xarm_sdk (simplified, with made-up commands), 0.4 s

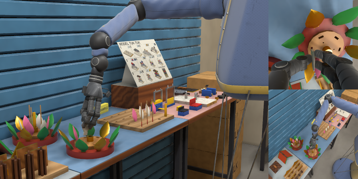R 709 -32 83, 16 29 -94, -64 76 12, 1, tips 0 -13 176, 15 11 178, -15 11 178. Base. Camera 275 1370 503, 16 -97 -19, -99 -16 -1
arm.set_servo_cartesian([709.0, -32.3, 82.8, 172.7, 18.0, -142.1])
arm.set_gripper_position(6)
arm.move_thumb(0.0, -12.8, 176.1)
arm.move_index(15.2, 10.7, 178.3)
arm.move_middle(-15.2, 10.8, 177.9)
base.move(0.0, 0.0, 0.0)

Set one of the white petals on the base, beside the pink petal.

arm.set_servo_cartesian([707.2, -32.1, 71.8, 172.6, 18.0, -142.6])
arm.set_gripper_position(0)
arm.move_thumb(0.0, 0.6, 170.4)
arm.move_index(15.2, -1.0, 173.5)
arm.move_middle(-15.2, 1.3, 174.3)
